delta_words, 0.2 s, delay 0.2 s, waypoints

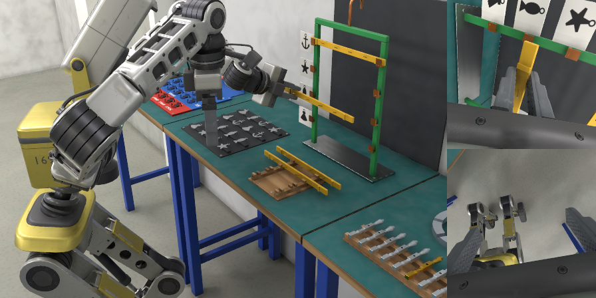R -44 411 889, 0 100 0, 4 0 -100, 110. L 173 538 1361, 77 44 46, 38 -90 22, 16. Base. Camera 1530, -2 46 89, 100 5 0

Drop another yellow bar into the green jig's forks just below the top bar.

R right 0 L right 47 up 61 away 29 tipaway 0 close 16 B500500500
